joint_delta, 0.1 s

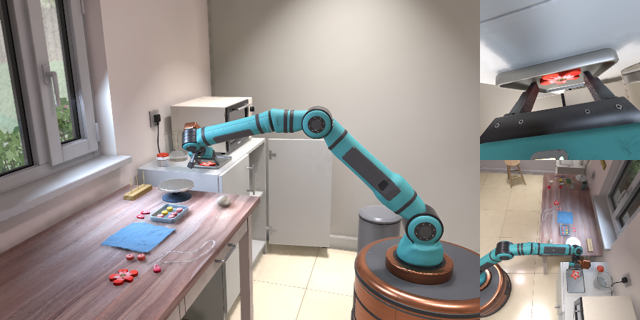R joints 39 41 62 -49 85 104, 694 -736 69, -54 -53 -65, 71 -71 0, 87. Camera 1383 1060 595, -42 -87 -26, -90 44 -3

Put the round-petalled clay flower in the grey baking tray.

R500500500500500500504
